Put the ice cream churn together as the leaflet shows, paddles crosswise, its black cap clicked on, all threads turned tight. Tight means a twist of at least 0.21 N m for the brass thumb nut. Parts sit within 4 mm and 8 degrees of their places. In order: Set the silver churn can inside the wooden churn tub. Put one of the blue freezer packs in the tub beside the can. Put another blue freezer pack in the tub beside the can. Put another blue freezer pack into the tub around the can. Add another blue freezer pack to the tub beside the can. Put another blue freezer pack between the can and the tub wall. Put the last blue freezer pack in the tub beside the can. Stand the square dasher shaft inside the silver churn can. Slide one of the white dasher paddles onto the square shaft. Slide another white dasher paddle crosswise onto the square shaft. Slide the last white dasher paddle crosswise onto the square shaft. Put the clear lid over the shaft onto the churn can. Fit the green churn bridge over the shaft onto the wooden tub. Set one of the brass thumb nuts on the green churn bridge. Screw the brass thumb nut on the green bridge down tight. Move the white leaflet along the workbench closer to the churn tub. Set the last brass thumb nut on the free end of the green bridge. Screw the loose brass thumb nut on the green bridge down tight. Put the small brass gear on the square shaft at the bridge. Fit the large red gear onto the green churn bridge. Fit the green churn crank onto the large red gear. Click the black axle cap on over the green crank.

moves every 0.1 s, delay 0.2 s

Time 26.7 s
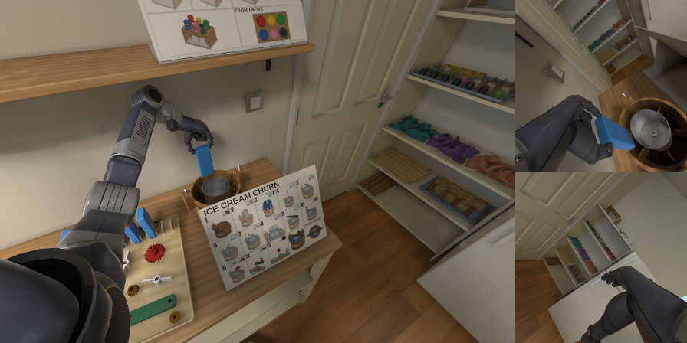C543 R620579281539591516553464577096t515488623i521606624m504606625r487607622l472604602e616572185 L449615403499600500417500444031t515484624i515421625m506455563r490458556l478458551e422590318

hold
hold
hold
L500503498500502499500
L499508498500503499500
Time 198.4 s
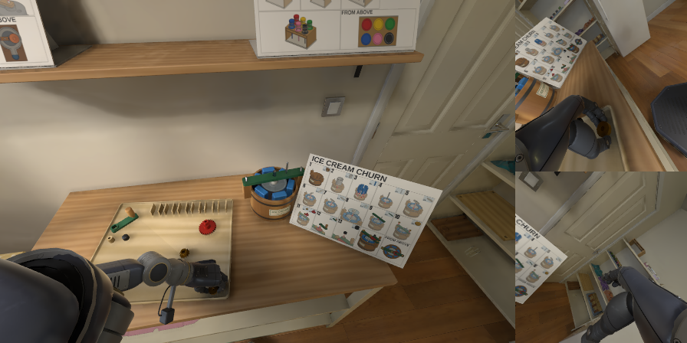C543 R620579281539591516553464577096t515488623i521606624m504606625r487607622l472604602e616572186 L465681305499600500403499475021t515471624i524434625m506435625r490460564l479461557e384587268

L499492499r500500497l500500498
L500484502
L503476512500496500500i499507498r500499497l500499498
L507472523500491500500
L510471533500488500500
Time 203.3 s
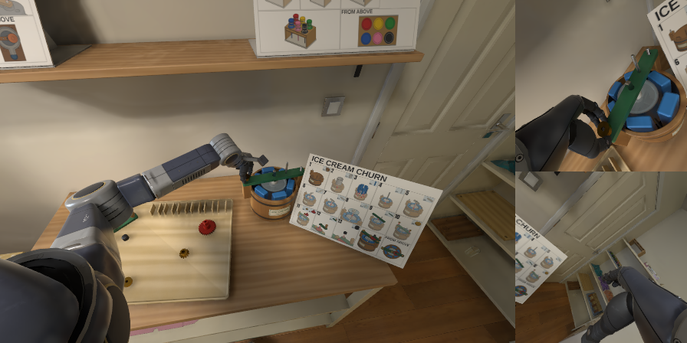C543 R620579281539591516553464577096t515488623i521606624m504606625r487607622l472604602e616572185 L490637387499600499473499404021t516472624i524435625m506436625r490458556l478458551e418589317

L498500499500539500500
L498500499500539499500
L499500499500539499500t499488496m500505498r500499499
L499500499500541500500
L499500499500543500500
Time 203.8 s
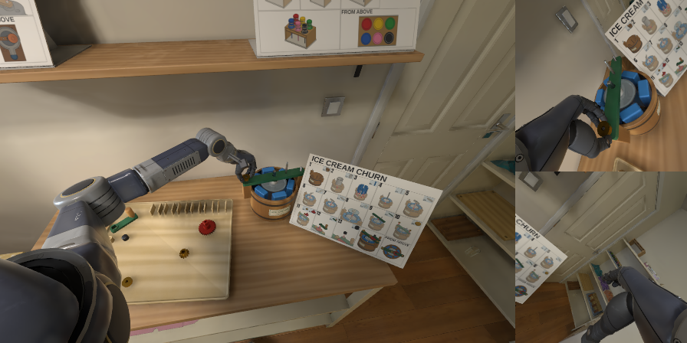C543 R620579281539591516553464577096t515488623i521606624m504606625r487607622l472604602e616572185 L490637387498600499427498432021t517471624i524434625m506436625r490458556l478458551e415586316

L499500499500543500500
L499500499500543500500e540485522
L499499499500537500500t499493498i499505499m500504499
L500497498499521499500t500498500i500501500m500501500
L500497497499501499500t500501500i500499500m500499500
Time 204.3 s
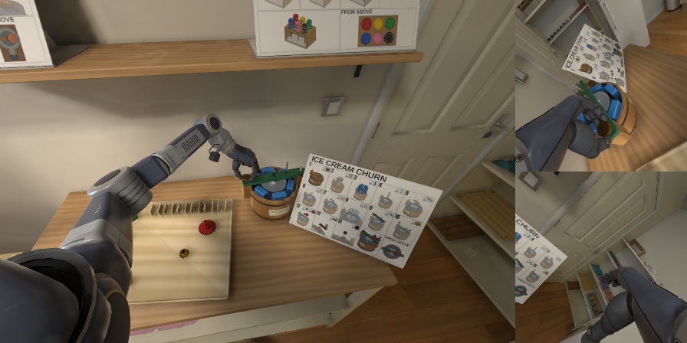C543 R620579281539591516553464577096t515488623i521606624m504606625r487607622l472604602e616572185 L490637387498600500400498505021t516471624i524434625m506436625r490457556l478458551e430584324

L499497497500479499500t500502500i500497500m500497500
L498498498500464500500t500502500i500496500m500496500e461512482
L499499498500459500500t501502500
L500499498501458499500i500499500
L501499499501458499500i500501500
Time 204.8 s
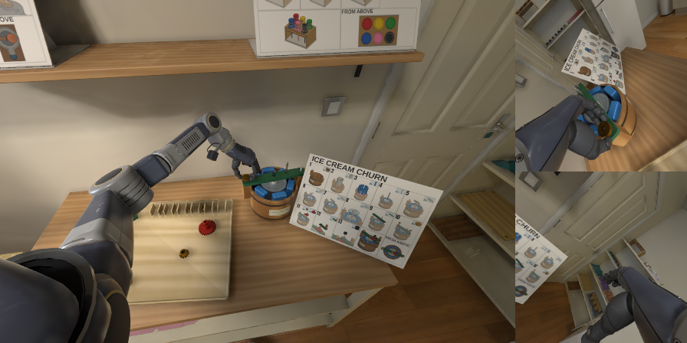C543 R620579281539591516553464577096t515488623i521606624m504606625r487607622l472604602e616572185 L490636387499600500400499493027t516474624i524431625m506433625r490457556l478458551e426585322

L501499499500459499500m500499500r500500501l500500501e486504490
L501500499500459499500t499501500i499500500m500498500r500502504l501502503e499518491
L500500499500457500500i500499500r500501503l500501503e514534491
L499499499500454500500t499501500i500499500r500502506l500502505e526537494
L498499499500451500500t499501500
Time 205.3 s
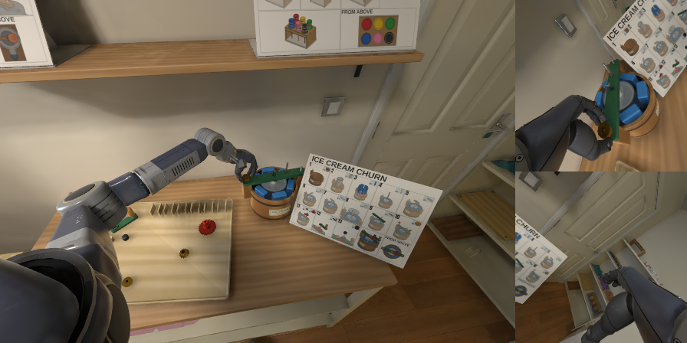C543 R620579281539591516553464577096t515488623i521606624m504606625r487607622l472604602e616572185 L490636387500600500435500424030t516476624i524430625m506430625r490458557l478458552e416590314

L499500499500448501500r500500504l500500503
L499500500500447501500r500500503l501500502
L499500499499446501500
L499500499499446501500t500495500i500504500m500505500r500500502l501501502e549489519
L499500498500447501500
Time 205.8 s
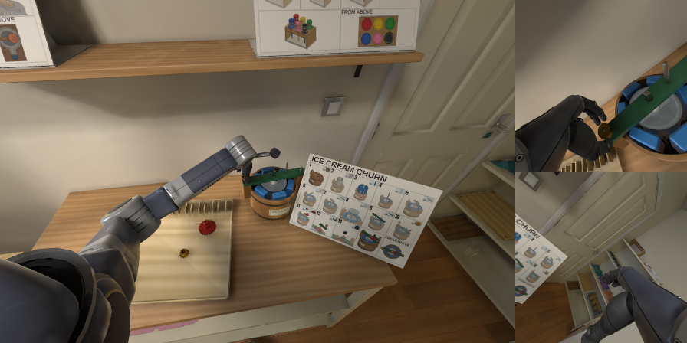C543 R620579281539591516553464577096t515488623i521606624m504606625r487607622l472604602e616572186 L490636388501600501522500403032t515477624i524429625m506429625r490459564l478460557e432601317

L499500497500457501500t501500500i500504500m500505500
L498500497499478501500t501500500i500505500m500505500
L498500498499504500500m500505500
L498500499499531500500i500505500m500500499e471507494
L498500499499547500500i500505500m500499499
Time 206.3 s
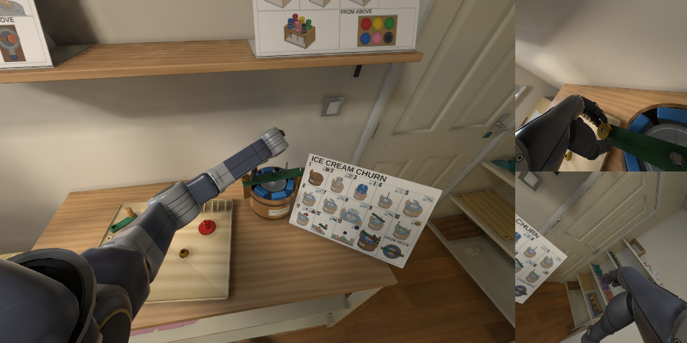C543 R620580281539591516553464577096t515488623i521606624m504606625r487607622l472604602e615572185 L489636387500600501585501448026t515476625i524435625m506435626r490459566l479461559e452597323

L499500498500552500500i500503500e453509485
L500500498500553500500t500492499i499502499m500504500
L501500498499553500500t500488498i498505498m500506499r500500497l500500498
L501501498499552500500t500485496i498508497m500507498e466499486
L500500498500549499500t501488497i499509497r500500497l501500497
